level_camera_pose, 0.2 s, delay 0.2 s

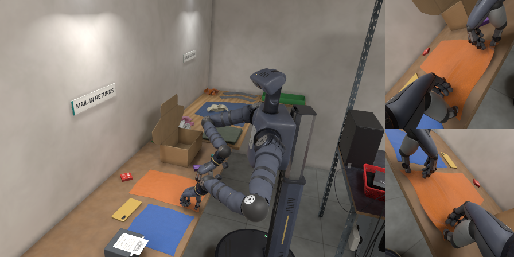R 93 927 1308, 0 100 0, -99 0 -15, 13, tips 16 35 123, 21 62 124, 4 65 125, -12 61 122, -28 63 110. L 24 926 1122, 0 100 0, 72 0 -69, 34, tips 15 -23 124, 21 -73 126, 4 -71 126, -12 -71 122, -27 -74 109. Base. Camera 1742, 1 41 91, 100 -3 0
R523732577500600500401500485013t500500500i500500500m500500500r500500500l500500500 L506732531500600500572500431034t500500500i500500500m500500500r500500500l500500500 B500500500

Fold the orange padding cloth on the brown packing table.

R523732577495600500401495485021t499492501i500504501m500501500r500505500l500505500 L506732530496600504572506431038t499503500i500499500m499497501
